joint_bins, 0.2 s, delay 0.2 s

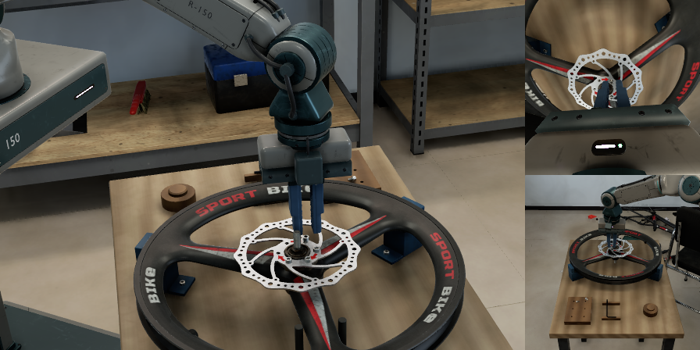R joints 24 60 25 60 -28 63 -120, 723 -150 123, 3 -5 -100, 85 52 0, 13. Torso joints 555. Camera 1099 -1018 745, -39 77 -50, 90 43 -5

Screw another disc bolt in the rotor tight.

128 129 128 127 128 129 128 30 128
